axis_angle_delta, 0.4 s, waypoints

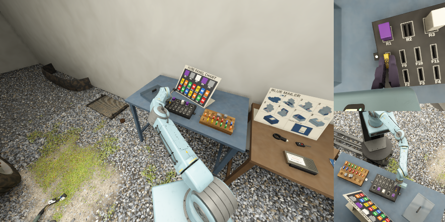R 835 -35 64, 43 -38 -82, -66 -75 -1, 7. Base. Head -12 43. Camera 21 168 714, 72 -15 -68, -20 -98 0

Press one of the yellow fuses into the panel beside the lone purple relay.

position: 0.0 0.0 -2.4; rotation: 0.24 0.97 -0.02 0.4; gripper: 0.0
base: 0.0 0.0 0.0
head: 0.2 0.0
